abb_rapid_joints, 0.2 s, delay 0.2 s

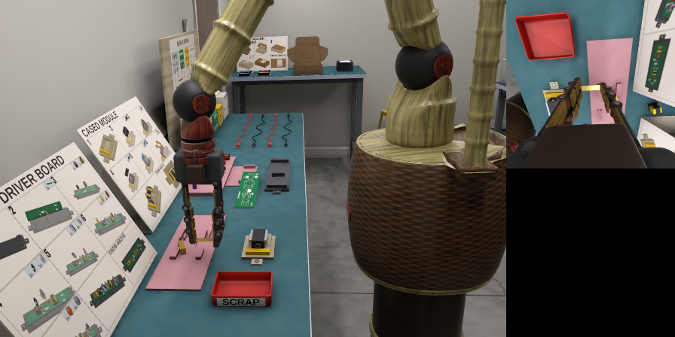R joints -28 22 35 87 0 35 -58, 541 268 895, 0 0 -100, 100 -7 0, 39. Torso joints 261. Camera 394 1150 1339, 4 -94 -33, -100 -3 -4
MoveAbsJ [-27.6,22.1,34.7,87.4,0.1,35.4,-58.4], vmax, fine, tool0;
g_MoveTo 39.3;
Set_torso [260.8];

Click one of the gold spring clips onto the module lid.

MoveAbsJ [-28.1,12.6,38.8,98.9,0.1,29.4,-58.4], vmax, fine, tool0;
g_MoveTo 31.0;
